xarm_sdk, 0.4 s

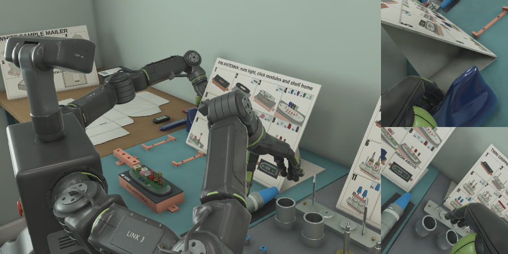R 410 -273 153, 0 1 -100, 98 18 1, 96, tips 15 -12 123, 21 106 124, 4 106 125, -13 107 122, -28 104 102. L 586 365 27, 0 0 -100, -19 98 0, 53, tips 16 -10 124, 21 -78 125, 4 -77 125, -12 -76 121, -28 -89 109. Base. Camera -50 -960 641, 36 84 -40, 91 -42 -6
right.set_servo_cartesian([409.9, -273.3, 152.6, 179.7, -0.3, 100.2])
right.set_gripper_position(850)
right.move_thumb(15.0, -12.1, 123.1)
right.move_index(21.1, 105.7, 124.2)
right.move_middle(3.9, 106.3, 125.3)
right.move_ring(-12.5, 106.7, 121.6)
right.move_little(-28.2, 104.4, 102.2)
left.set_servo_cartesian([586.2, 365.1, 27.3, -179.9, 0.1, -168.8])
left.set_gripper_position(469)
left.move_thumb(15.9, -9.6, 124.5)
left.move_index(20.8, -77.7, 125.2)
left.move_middle(3.9, -77.4, 125.0)
left.move_ring(-12.2, -76.2, 121.5)
left.move_little(-27.6, -88.8, 109.0)
base.move(0.0, 0.0, 0.0)

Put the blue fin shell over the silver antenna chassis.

right.set_servo_cartesian([409.8, -273.5, 152.6, 179.7, -0.4, 100.2])
right.move_thumb(14.9, -12.0, 123.1)
left.set_servo_cartesian([586.3, 364.6, 36.2, -179.9, 0.1, -168.8])
left.set_gripper_position(336)
left.move_thumb(15.9, -31.4, 121.5)
left.move_index(20.7, -66.2, 123.2)
left.move_middle(4.1, -70.9, 123.4)
left.move_ring(-12.0, -73.5, 120.9)
left.move_little(-27.8, -89.0, 109.6)
